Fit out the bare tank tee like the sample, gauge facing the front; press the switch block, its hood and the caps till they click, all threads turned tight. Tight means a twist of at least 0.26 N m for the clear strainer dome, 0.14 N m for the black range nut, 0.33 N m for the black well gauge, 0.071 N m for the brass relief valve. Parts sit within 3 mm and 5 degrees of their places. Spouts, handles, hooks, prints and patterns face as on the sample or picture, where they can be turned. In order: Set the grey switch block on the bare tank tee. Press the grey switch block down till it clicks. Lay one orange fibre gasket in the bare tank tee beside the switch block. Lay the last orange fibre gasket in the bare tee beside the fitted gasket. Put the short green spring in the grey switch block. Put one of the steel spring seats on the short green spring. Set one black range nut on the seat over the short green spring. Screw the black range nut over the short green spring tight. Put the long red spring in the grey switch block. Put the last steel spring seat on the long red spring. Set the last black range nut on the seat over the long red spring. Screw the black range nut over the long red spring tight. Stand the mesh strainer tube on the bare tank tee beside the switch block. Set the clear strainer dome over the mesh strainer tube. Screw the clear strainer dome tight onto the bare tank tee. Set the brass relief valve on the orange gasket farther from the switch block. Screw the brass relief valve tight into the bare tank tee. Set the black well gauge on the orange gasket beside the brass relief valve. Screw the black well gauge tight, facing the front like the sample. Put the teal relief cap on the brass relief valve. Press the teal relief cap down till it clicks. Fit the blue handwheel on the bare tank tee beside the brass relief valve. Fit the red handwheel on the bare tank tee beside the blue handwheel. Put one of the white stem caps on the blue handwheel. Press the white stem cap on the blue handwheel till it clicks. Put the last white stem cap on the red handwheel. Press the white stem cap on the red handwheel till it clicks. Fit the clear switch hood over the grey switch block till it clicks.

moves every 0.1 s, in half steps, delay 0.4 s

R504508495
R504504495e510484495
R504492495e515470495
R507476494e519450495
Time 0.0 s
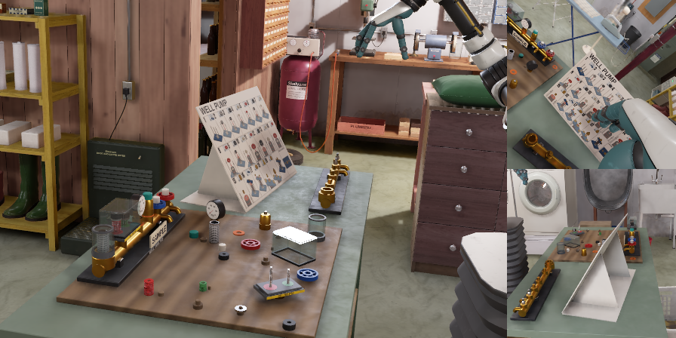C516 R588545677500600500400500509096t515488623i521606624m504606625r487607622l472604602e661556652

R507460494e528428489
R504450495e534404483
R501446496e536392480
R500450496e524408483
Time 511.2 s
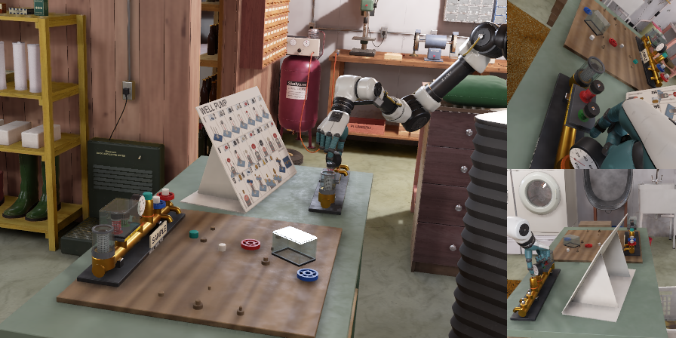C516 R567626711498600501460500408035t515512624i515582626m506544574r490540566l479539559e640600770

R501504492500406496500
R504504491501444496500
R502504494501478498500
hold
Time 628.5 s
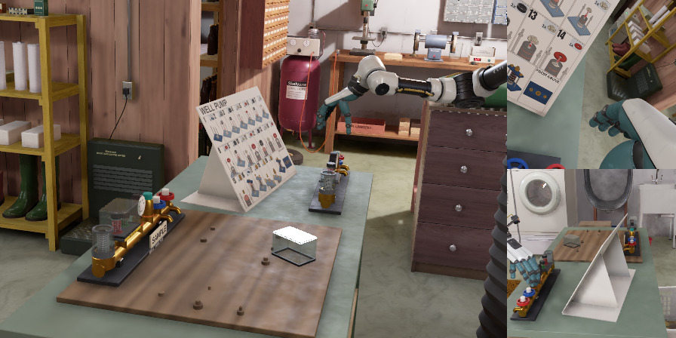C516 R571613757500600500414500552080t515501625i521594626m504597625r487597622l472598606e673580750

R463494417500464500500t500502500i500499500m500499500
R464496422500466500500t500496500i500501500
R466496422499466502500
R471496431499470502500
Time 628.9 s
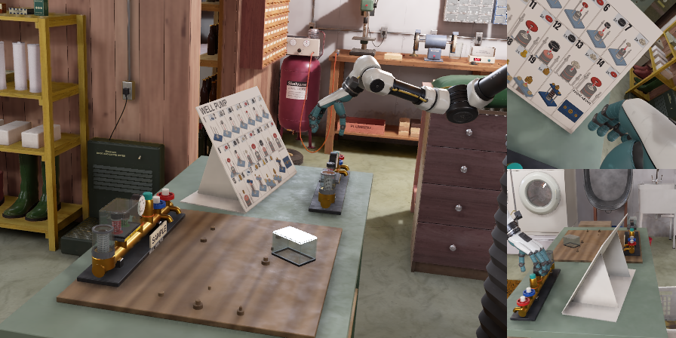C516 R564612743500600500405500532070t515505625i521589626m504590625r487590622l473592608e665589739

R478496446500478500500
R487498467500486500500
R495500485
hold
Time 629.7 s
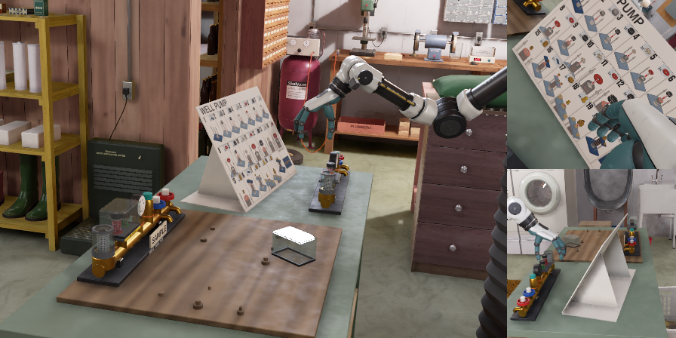C516 R553610719500600500400500496070t515504625i521590626m504590625r487590622l473592608e651595719

R505500498
hold
hold
hold
B500500501
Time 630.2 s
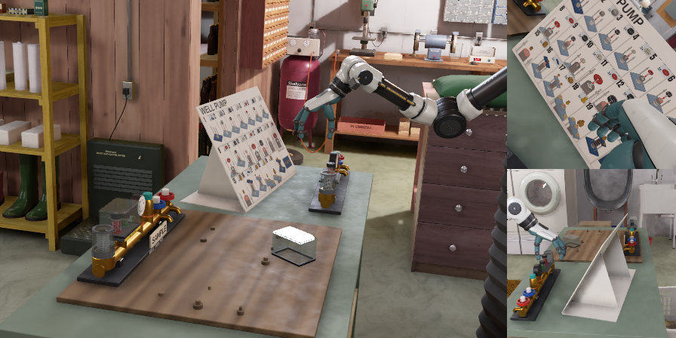C516 R553610719500600500400500496070t515504625i521590626m504590625r487590622l473592608e651595719

B501501507
B503502518
B505502530
B507503541
B508504552
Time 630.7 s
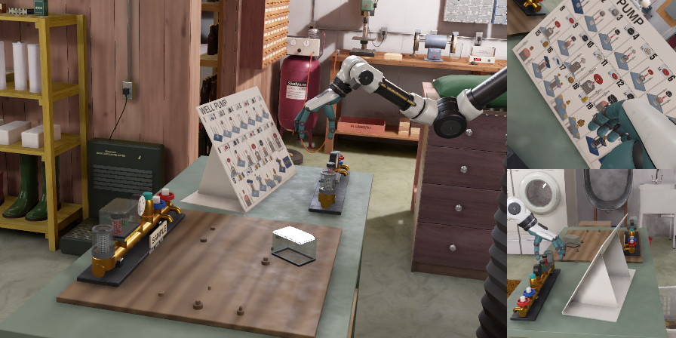C516 R553610719500600500400500496070t515504625i521590626m504590625r487590622l473592608e651595719

B509505561
B510506567
B511507572
B511507574
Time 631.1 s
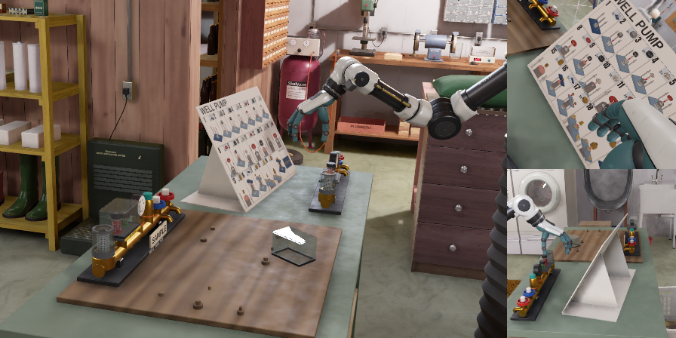C516 R546610704500600500401500488070t515504625i521590626m504590625r487590622l473592608e643595713

B512507576
B512507575
B511506573
B510506568
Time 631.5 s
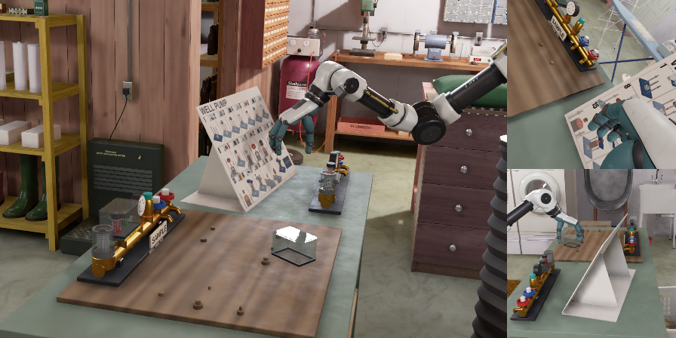C516 R532610666500600500405500468070t515504625i521590626m504590625r487590622l473592608e626595694

B509505559
B508504551
B506504541
B505503530
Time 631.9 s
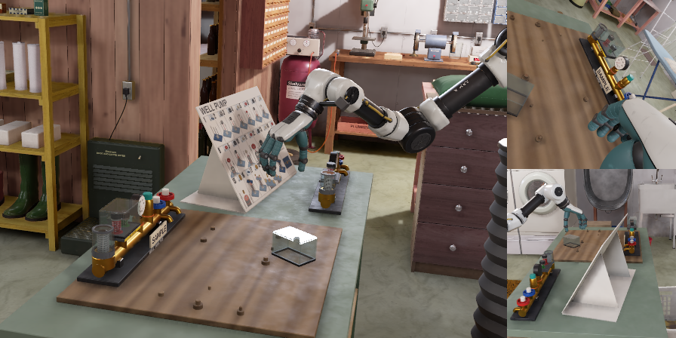C516 R527610620500600500415500447070t515504625i521590626m504590625r487590622l473592608e612595668

B503501519
hold
hold
hold
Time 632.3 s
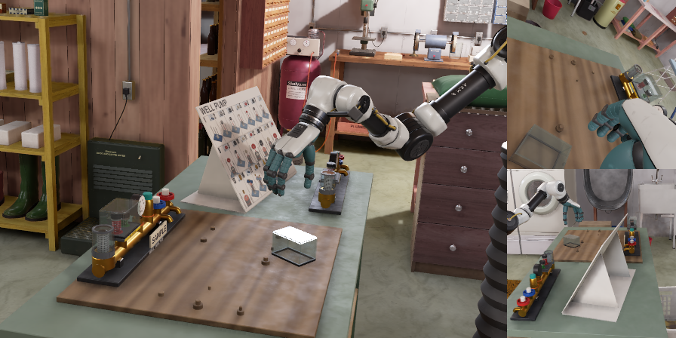C516 R529610588500600500425500434070t515504625i521590626m504590625r487590622l473592608e605595650

hold
hold
hold
hold
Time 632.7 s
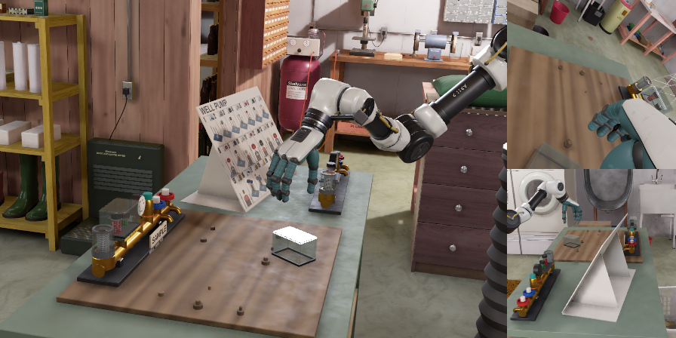C516 R530610581500600500427500432070t515504625i521590626m504590625r487590622l473592608e604595646

hold
hold
R504522501
R504548501
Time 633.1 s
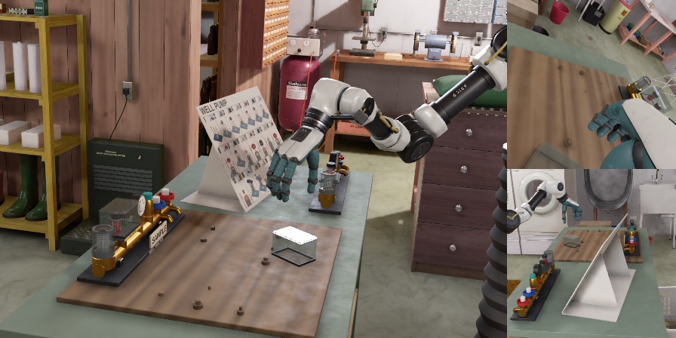C516 R531610582500600500427500432070t515504625i521590626m504590625r487590622l473592608e605595646

R504572501500498500500
R503582503
R504576501
R504556501
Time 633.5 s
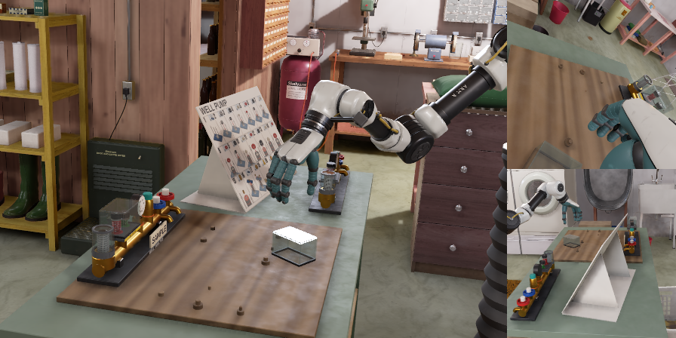C516 R530611582500600500427500432070t515504625i521590626m504590625r487590622l473592608e605595646

R504530501
R504512501
hold
hold
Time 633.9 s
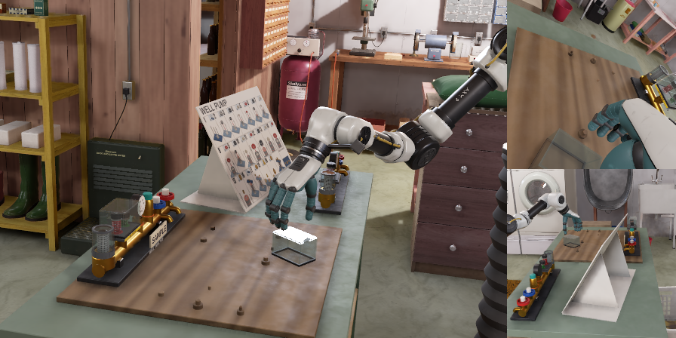C516 R531626582500600500427500431070t515504625i521590626m504590625r487590622l473592608e609600647

R503516499
R503530499
R503536499
R500528500
R502518501
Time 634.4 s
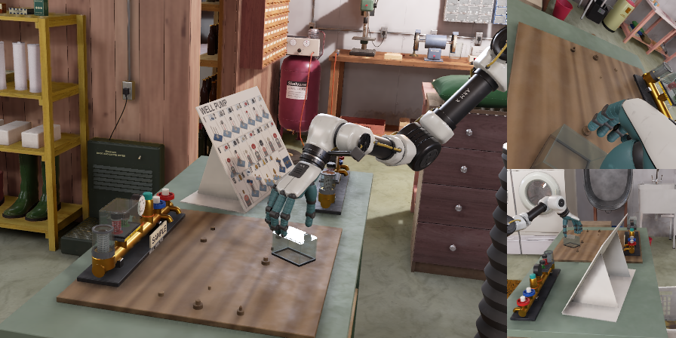C516 R531630582500600500427500431070t515504625i521590626m504590625r487590622l473592608e610600647

hold
hold
hold
Rt500503500i500497500m500495500r500495500l500493501
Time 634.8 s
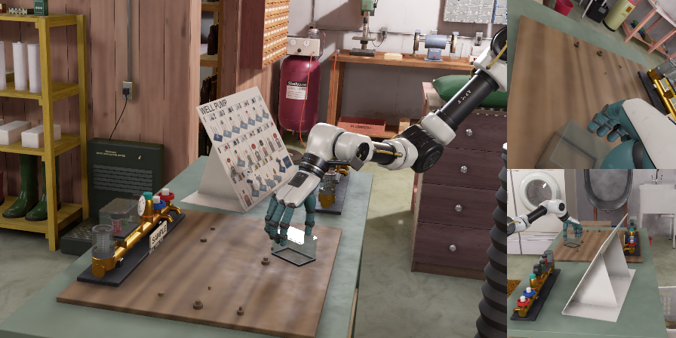C516 R531636582500600500427500431070t515504625i521590626m504590625r487590622l473592608e612602646

hold
Ri500497500m500495500r500495500l500494500
Rt500503500i500497500m500495500r500495500l500496500
Rt500503500i500497500m500495500r500495500l500495500
Rt500503500i500497500m500495500r500495500l500495500
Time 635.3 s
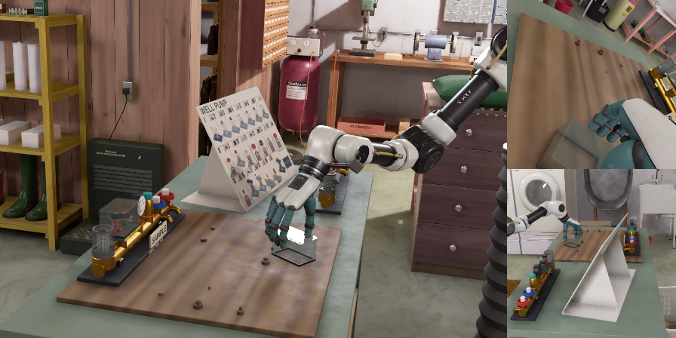C516 R531637582500600500427500431067t515506625i521588626m504587625r487587622l473587609e612602646

Rt500503500i500496500m500495500r500495500l500495500
Rt500504500i500496500m500495500r500495500l500495500
Ri500496500m500495500r500495500l500495500
Rt500499500i500495500m500500499r500499500l500495500
